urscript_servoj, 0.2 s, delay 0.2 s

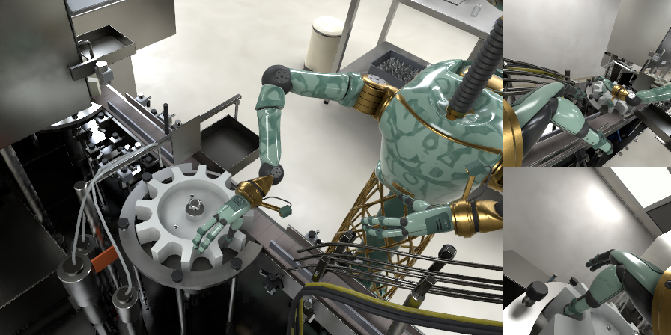R joints 106 46 43 102 -10 50 -47, 559 -210 1021, 64 6 -76, 77 -8 64, 76, tips 13 -5 104, 18 83 105, 3 83 105. L joints 141 57 58 133 103 25 -93, 338 19 1172, -19 -79 -59, -98 18 8, 81, tips 13 10 103, 18 -89 104, 3 -89 105. Torso joints 749. Camera 859 96 1757, -53 -41 -75, -69 72 9
servoj([1.8548, 0.8083, 0.7536, 1.7809, -0.1675, 0.8700, -0.8254]) # right
rq_move(16) # right
set_thumb([0.013, -0.005, 0.104]) # right
set_index([0.018, 0.083, 0.105]) # right
set_middle([0.003, 0.083, 0.105]) # right
servoj([2.4683, 0.9943, 1.0105, 2.3158, 1.8059, 0.4287, -1.6265]) # left
rq_move(0) # left
set_thumb([0.013, 0.010, 0.103]) # left
set_index([0.018, -0.089, 0.104]) # left
set_middle([0.003, -0.089, 0.105]) # left
set_torso([0.749])

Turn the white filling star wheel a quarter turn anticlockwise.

servoj([1.8150, 0.8116, 0.7822, 1.7648, -0.1843, 0.8721, -0.8283]) # right
set_middle([0.003, 0.084, 0.105]) # right
servoj([2.4681, 0.9952, 1.0074, 2.3186, 1.7999, 0.4255, -1.6229]) # left
set_torso([0.750])
